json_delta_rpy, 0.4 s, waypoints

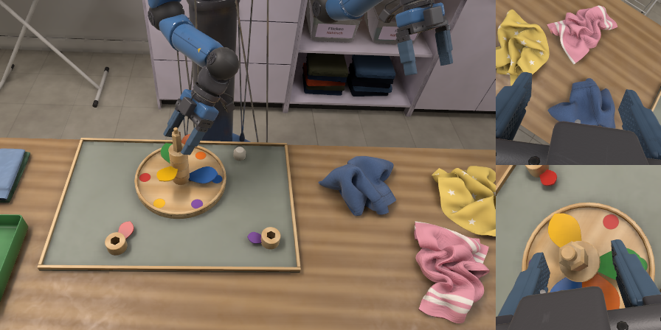R 417 -314 168, 16 -61 -78, -97 -26 0, 67. L 613 220 395, 68 0 -73, 0 -100 0, 94. Base. Camera 1117 -499 927, -56 31 -76, 43 90 6

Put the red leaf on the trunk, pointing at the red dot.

{"right": {"position": {"x": 25.7, "y": -62.8, "z": 16.5}, "rotation": {"roll": 10.9, "pitch": 3.0, "yaw": -2.0}}, "left": {"position": {"x": 0.0, "y": -0.8, "z": 0.2}, "rotation": {"roll": 0.1, "pitch": 0.0, "yaw": 0.0}}}
